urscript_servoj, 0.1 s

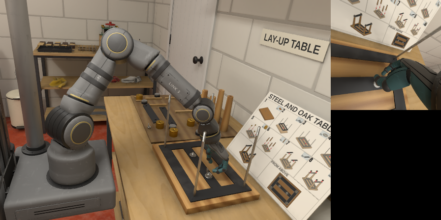R joints -34 31 -50 109 31 32 9, 499 -66 69, -15 24 -96, 75 -60 -27, 12, tips 33 32 99, 20 60 105, 3 53 102. Torso joints 522. Base. Camera 90 -668 571, 32 86 -40, 95 -31 9
servoj([-0.5933, 0.5349, -0.8769, 1.9090, 0.5489, 0.5583, 0.1566])
rq_move(217)
set_thumb([0.033, 0.032, 0.099])
set_index([0.020, 0.060, 0.105])
set_middle([0.003, 0.053, 0.102])
set_torso([0.522])
set_base([0.000, 0.000, 0.0000])

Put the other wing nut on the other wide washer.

servoj([-0.5729, 0.5106, -0.8612, 1.9044, 0.5399, 0.5684, 0.1013])
rq_move(175)
set_thumb([0.015, 0.020, 0.104])
set_middle([0.005, 0.059, 0.105])
set_base([0.000, 0.000, -0.0001])
